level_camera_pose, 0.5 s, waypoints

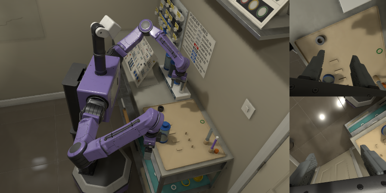R 86 966 611, 0 100 0, 13 0 99, 94. L 300 1129 1204, 0 100 0, 96 0 -29, 56. Base. Camera 1366, 5 72 70, 100 -7 0
R522741403500600500513500599094 L575782551500600500596500471056 B500500500

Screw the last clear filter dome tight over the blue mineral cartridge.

L565785521500600501598500519056
